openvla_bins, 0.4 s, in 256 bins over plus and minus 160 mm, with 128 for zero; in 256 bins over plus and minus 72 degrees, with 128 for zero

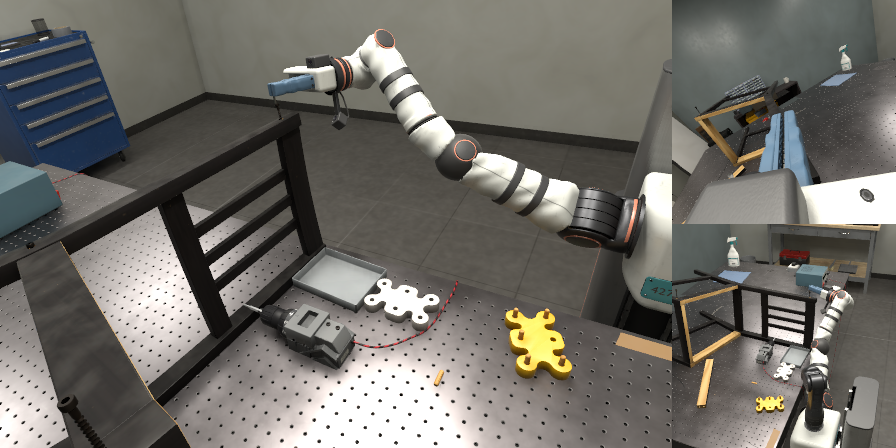R -107 -246 810, -79 35 -50, -60 -26 76, 3. Camera 627, -10 -82 -56

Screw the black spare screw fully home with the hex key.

129 129 128 128 128 128 0
